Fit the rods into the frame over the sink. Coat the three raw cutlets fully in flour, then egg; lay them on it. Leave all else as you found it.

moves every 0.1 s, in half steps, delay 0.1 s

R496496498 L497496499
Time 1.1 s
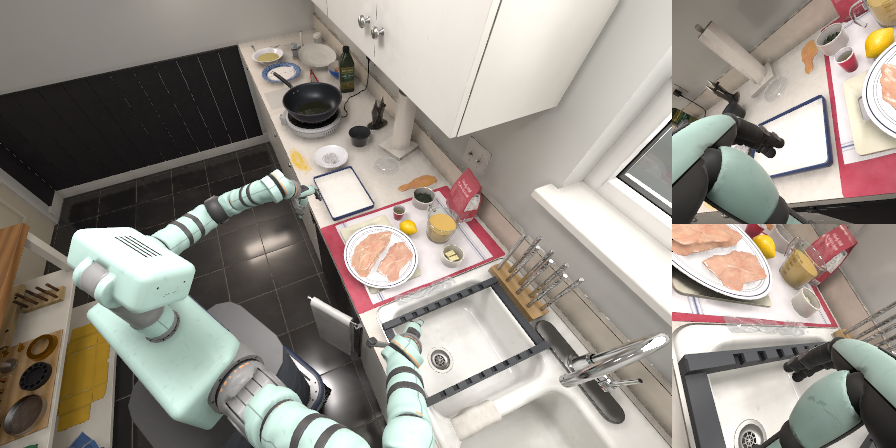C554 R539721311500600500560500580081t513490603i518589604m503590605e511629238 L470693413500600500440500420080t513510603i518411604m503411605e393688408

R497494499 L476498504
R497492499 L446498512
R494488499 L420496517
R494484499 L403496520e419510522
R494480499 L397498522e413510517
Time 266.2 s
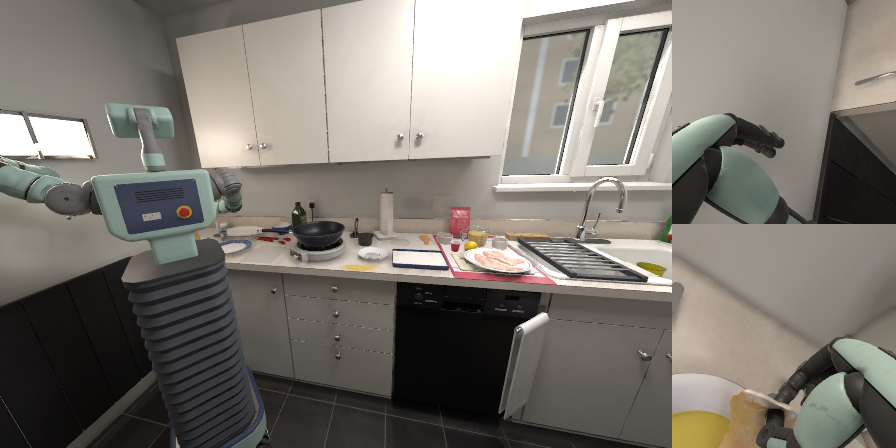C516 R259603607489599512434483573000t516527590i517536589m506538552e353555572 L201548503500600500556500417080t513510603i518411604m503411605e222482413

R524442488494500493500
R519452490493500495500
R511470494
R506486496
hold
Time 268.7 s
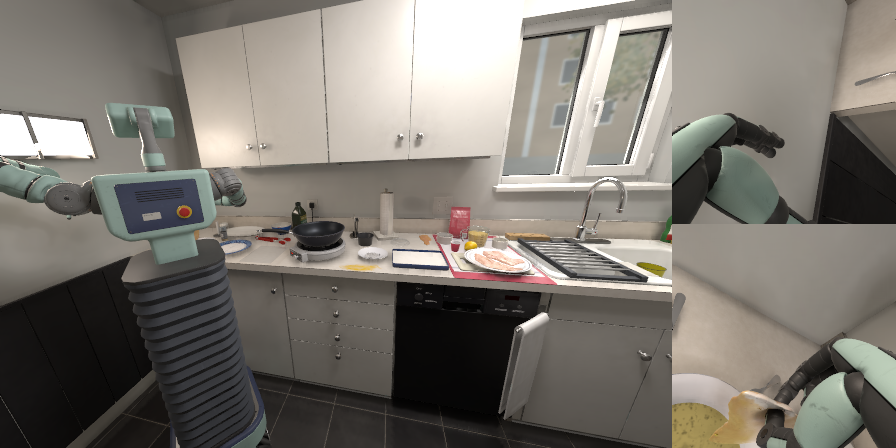C516 R265590604494600507433491574000t516527590i517536589m506538552e358550577 L201548503500600500556500417080t513510603i518411604m503411605e222482413

hold
hold
hold
hold
hold
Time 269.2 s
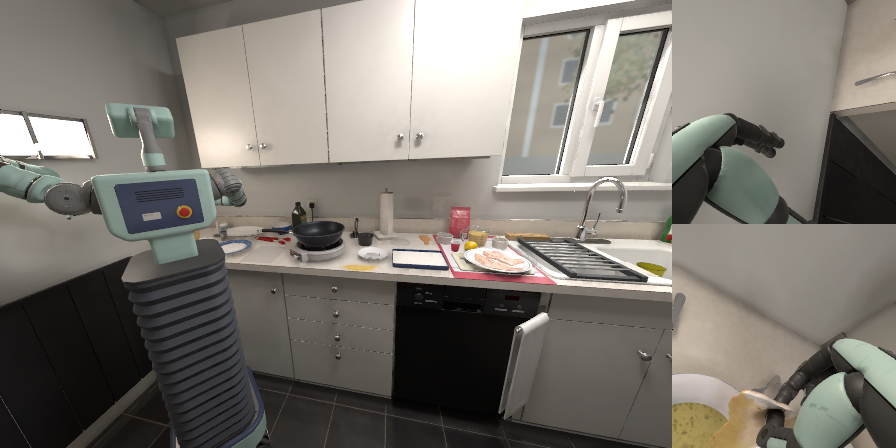C516 R265590604494600507433491574000t516527590i517536589m506538552e358550577 L201548503500600500556500417080t513510603i518411604m503411605e222482413

hold
hold
hold
hold
hold
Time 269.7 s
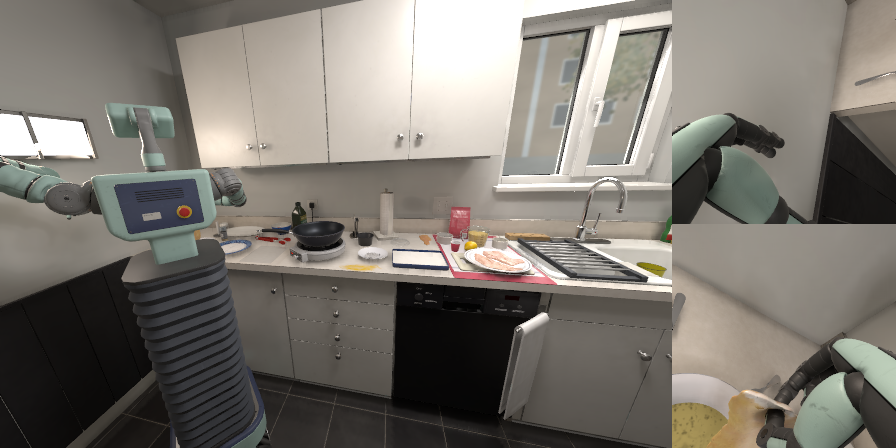C516 R265590604494600507433491574000t516527590i517536589m506538552e358550577 L201548503500600500556500417080t513510603i518411604m503411605e222482413

hold
hold
R503468499500502500500
R503438499
R503424497502502501500
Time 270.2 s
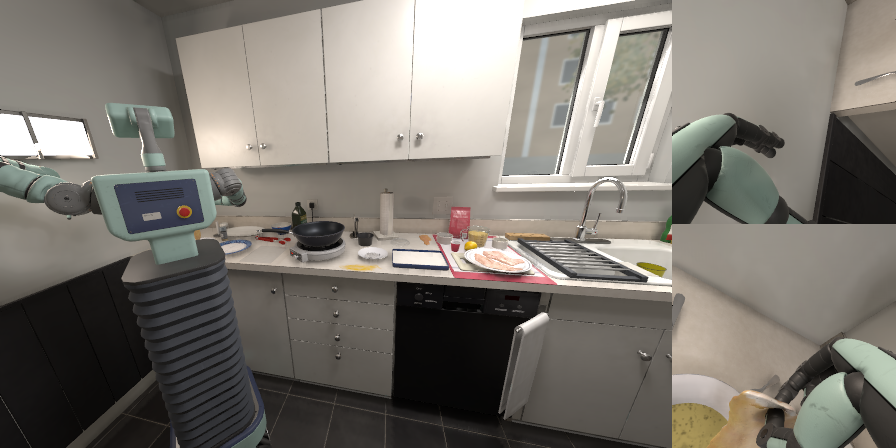C516 R265587604494600507433491574000t516527590i517536589m506538552e358549577 L201548503500600500556500417080t513510603i518411604m503411605e222482413

R504418495502504501500
R510418487502504501500
R514424476501502503500
R518430462501502503500e506468511
R523440449502504501500
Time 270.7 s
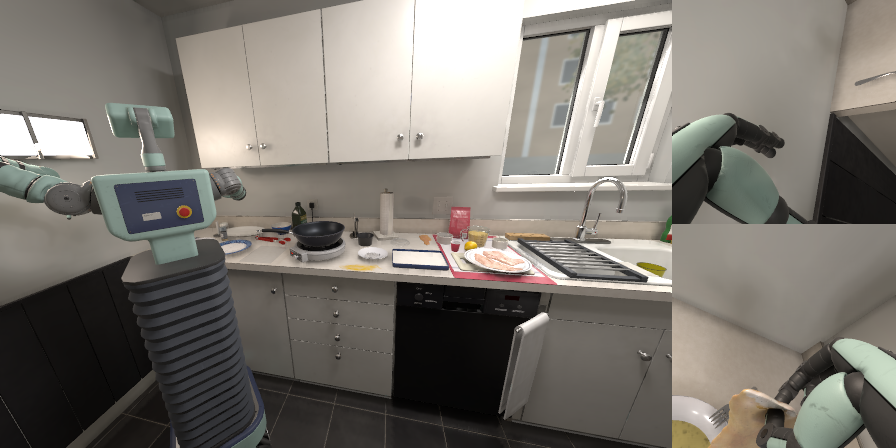C516 R266566601493599509435489575000t516527590i517536589m506538552e358540580 L201548503500600500556500417080t513510603i518411604m503411605e222482413

R528448442
R527452438500502500500
R528454436500502500500
R528458436500502500500
R524464447500502500500
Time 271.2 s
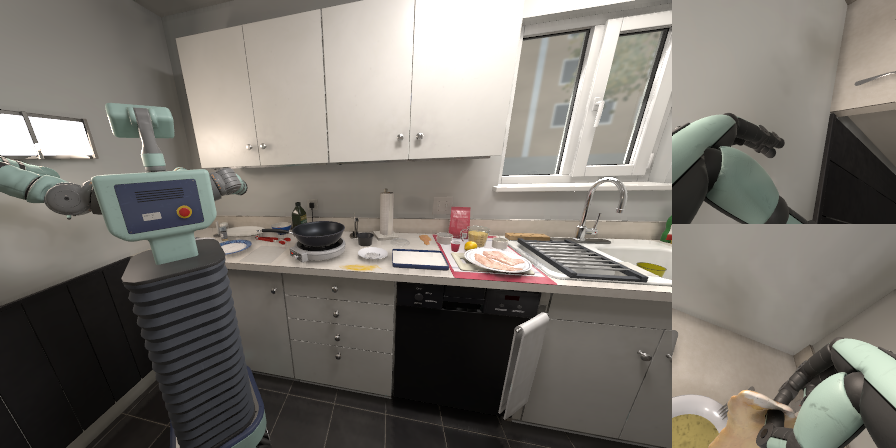C516 R272552585492599510437487577000t516527590i517536589m506538552e360533582 L201548503500600500556500417080t513510603i518411604m503411605e222482413

R519474463500502500500
R513484477
R506492490
R503496497
hold
